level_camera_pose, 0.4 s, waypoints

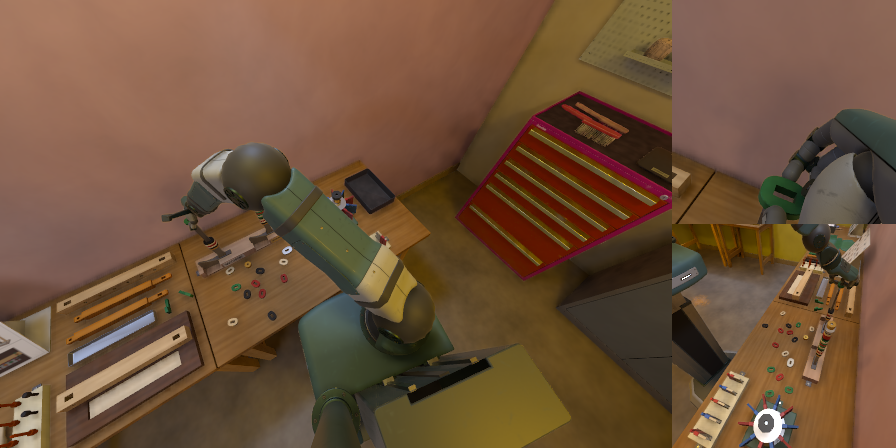R -492 669 433, -37 90 -21, -49 0 87, 14, tips 17 26 106, 18 65 107, 6 44 68. Base. Camera 978, 0 84 54, 100 0 0
R377667358463590479451500587014t500500500i500500500m500500500 B500500500

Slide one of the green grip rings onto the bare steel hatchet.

R376669358463590479450500587011t500501499i500497499
